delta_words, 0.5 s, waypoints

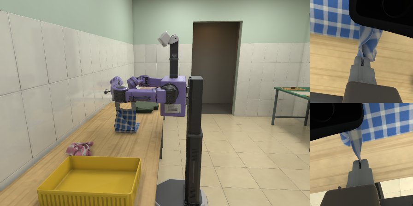R -170 419 1513, 1 100 0, 10 0 99, 2. L -298 418 1525, 0 100 0, -10 0 -100, 2. Base. Camera 616, 0 24 97, 100 1 0

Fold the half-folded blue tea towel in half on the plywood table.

R left 5 near 30 ccw 5 open 1 L left 5 near 41 ccw 5 close 2 B500500453
